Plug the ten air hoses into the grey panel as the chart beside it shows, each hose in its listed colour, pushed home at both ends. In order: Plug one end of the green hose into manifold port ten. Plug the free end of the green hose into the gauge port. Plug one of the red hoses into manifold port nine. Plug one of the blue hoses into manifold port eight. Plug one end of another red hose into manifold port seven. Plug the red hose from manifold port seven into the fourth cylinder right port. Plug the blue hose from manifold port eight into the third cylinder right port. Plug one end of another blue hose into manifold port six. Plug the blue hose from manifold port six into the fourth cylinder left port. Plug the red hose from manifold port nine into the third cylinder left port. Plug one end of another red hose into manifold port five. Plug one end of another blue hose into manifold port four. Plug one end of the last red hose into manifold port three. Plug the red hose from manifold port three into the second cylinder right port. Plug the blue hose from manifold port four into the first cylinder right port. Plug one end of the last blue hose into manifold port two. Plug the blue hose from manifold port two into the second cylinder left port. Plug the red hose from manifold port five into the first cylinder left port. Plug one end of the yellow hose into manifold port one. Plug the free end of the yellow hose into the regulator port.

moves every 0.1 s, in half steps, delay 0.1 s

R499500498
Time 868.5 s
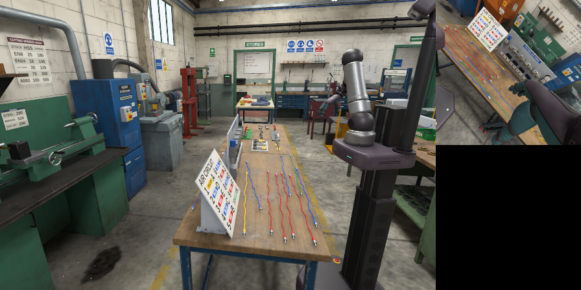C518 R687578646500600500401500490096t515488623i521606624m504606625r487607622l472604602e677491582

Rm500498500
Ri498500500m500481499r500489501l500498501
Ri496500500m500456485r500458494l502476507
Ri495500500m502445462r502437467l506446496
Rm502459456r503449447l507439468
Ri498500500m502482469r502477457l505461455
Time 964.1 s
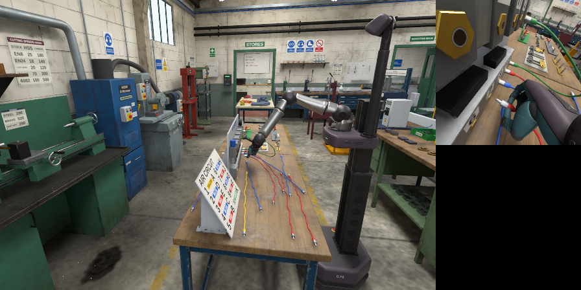C518 R553665675465593506516500599001t519535605i518557607m506545563r490543556l478542551e623550664

Rt500507497i502492496
hold
Ri501492495r499499500l500500501
hold
hold
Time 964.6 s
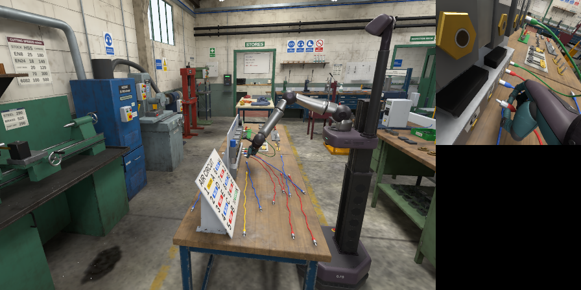C518 R553665675465593506516500599002t519534606i519557607m506545562r490543555l478542550e623551664

hold
R499500502500496500500
R492500502500494500500
R489500504500492500500
R485500505
R487498504499496502500
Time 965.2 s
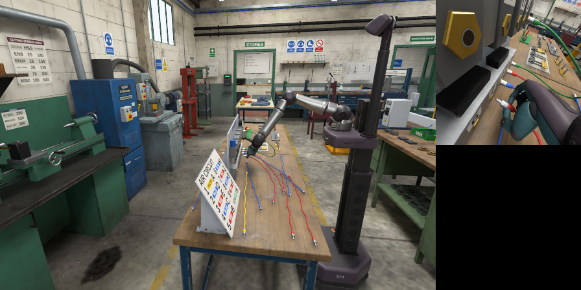C518 R552665675465593505514500599002t519534606i518557607m506545562r489543555l478542551e623551664

R489496504
R490494503500498506500
R492490502500500508500
R494490502501500510500
R494490500500500508500t500510495i502491495m500500501
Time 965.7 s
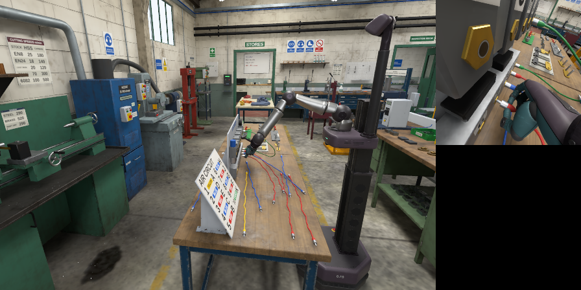C518 R549665675462593504512500599002t519534606i518557607m506545562r489543555l478542551e623551664

R494492500t501512494i503489493
Rt501514493i503487492
Rt501515492i501484489
R497494497t502516491i499481487
Rt504518490i504480487
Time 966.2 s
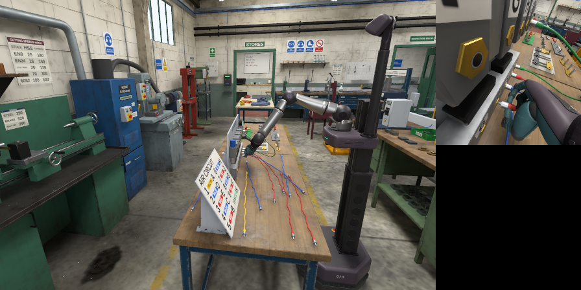C518 R548664676459591505512501599001t517535605i519558608m506545563r489543555l478542551e623551664

hold
Ri504481487
R499496498501502502500t504522486i505478483
R497498497501504502500t504523485i505477482
R493498496501506502500t505524485i506476482
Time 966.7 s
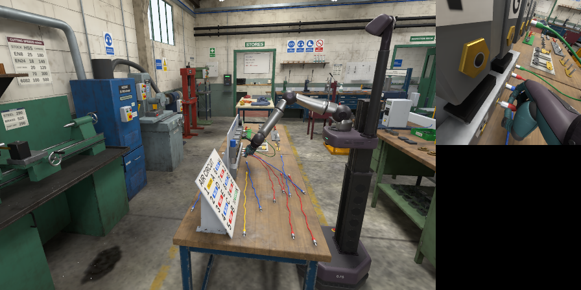C518 R548664676459591505512501599001t517536605i518558608m506545563r489543555l478542551e623551664

R486496496501506502500
R480496498
R475494499
R474492497
R472490498
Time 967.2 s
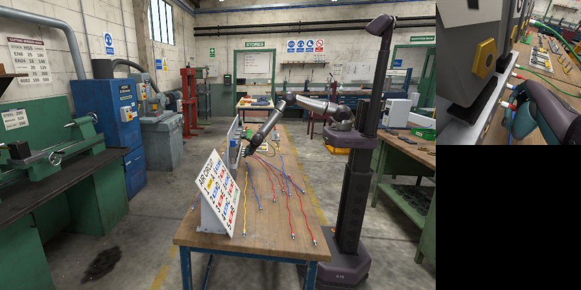C518 R547664675459591507516500599000t517536605i518558608m506545563r489543555l478542551e622553663

R472490498t504524484
hold
hold
hold
hold
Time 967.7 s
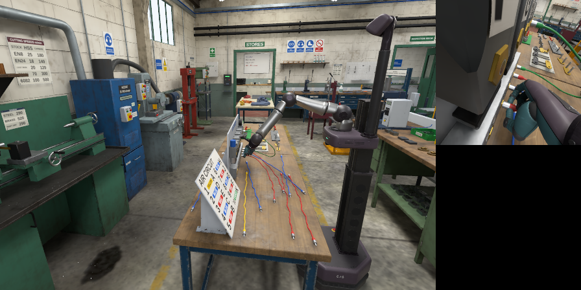C518 R545664676458591507517500599000t514537605i518559608m506545563r489543555l478542551e622554662

R493494496
R499496496
R506496498
R510498499
hold
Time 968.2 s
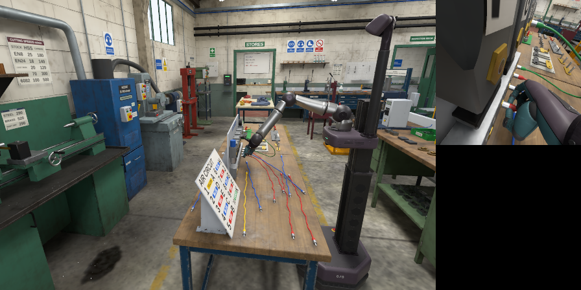C518 R545664676458591507516500599000t515536605i518559608m506545563r489543555l478542551e622554663

R508498498
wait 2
R502498499t503519488i504480487
R500498500t501507497i502492497
Rt500499500i500501500
R498496501t500497501i499503500
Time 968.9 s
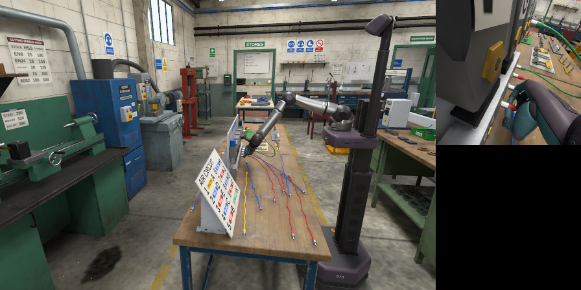C518 R546664676458591507516500599001t517536606i519559609m506545563r489543555l478542551e622553663

R502492499t500495501i499504499
R506486500t500490500i498508499m500499505r500498504l501498503
R520474498t501492500i499508499m500499506r500499503l500499503
R532464496t501496499i500504499m500500506r501498507l500499504
R553458488t501500500m500500506r501499504
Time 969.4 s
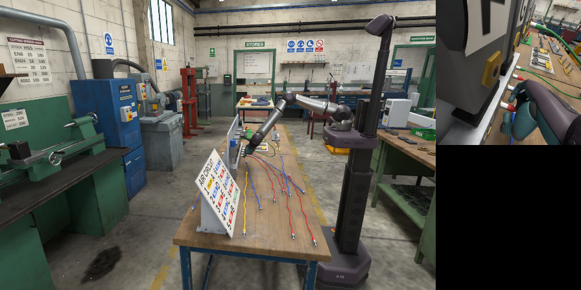C518 R546662676458591506516500599015t516526606i517568608m506544567r489541558l478541553e622551663

R566456478500496500500t500501500i500499500m500499505l502498504
R571462457500488500500m500499504r500500502l501498503
R566470436499480498500l501499503
R550482410501470498500r500500502
R535492389501464498500r500500502l500500502
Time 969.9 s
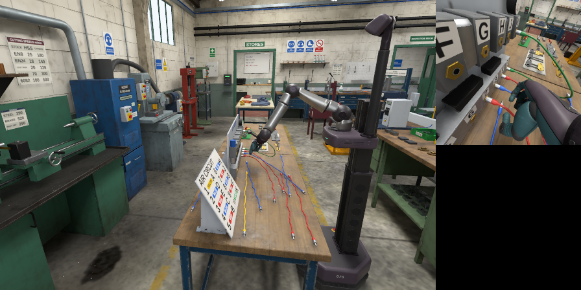C518 R558654669458591504511500599014t517526606i517568608m506543574r490540564l479539558e627538663

R525498375501458498500r500500502l500500501
R521500370499456498500
R518502369499454498500e493494462
R518504369499454498500
R518504369499452496500
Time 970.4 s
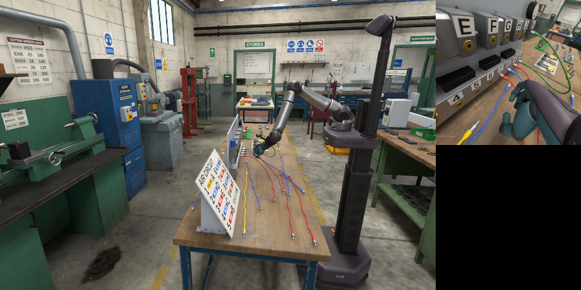C518 R564653644460591493482500598014t517526606i517568608m506543574r490540566l479539559e627534654

R519504371501454496500
R518504369501454498500
R518504369501454498500
R518506369499454498500
R517504371499454498500
